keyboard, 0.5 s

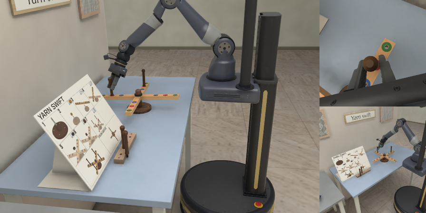R -281 545 1566, -42 86 -30, -58 0 81, 27. Base. Camera 670, -1 39 92, 100 4 0

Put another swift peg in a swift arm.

> d5 r12 w4 z7
